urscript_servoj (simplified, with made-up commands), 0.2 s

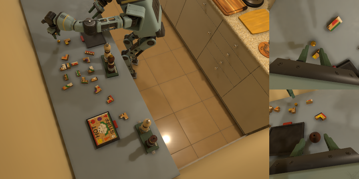R joints 126 11 -113 127 -150 68 101, 428 74 78, 63 45 -64, 59 -81 1, 65. L joints 120 35 -99 49 -83 87 -11, 658 373 79, 0 0 -100, -42 -91 0, 36. Torso joints 413. Base. Camera 27 1476 1514, -4 -44 -90, -99 -11 10
right: servoj([2.1946, 0.1881, -1.9719, 2.2165, -2.6146, 1.1930, 1.7656])
right: rq_move(104)
left: servoj([2.0865, 0.6041, -1.7231, 0.8466, -1.4528, 1.5132, -0.1988])
left: rq_move(173)
set_torso([0.413])
set_base([0.000, 0.000, 0.0000])

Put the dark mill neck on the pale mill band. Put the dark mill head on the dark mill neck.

right: servoj([2.1358, 0.1533, -2.0068, 2.1145, -2.6680, 1.1425, 1.7579])
left: servoj([2.0340, 0.6066, -1.7276, 0.8426, -1.4615, 1.4620, -0.2048])
set_torso([0.414])
set_base([0.000, 0.000, 0.0003])
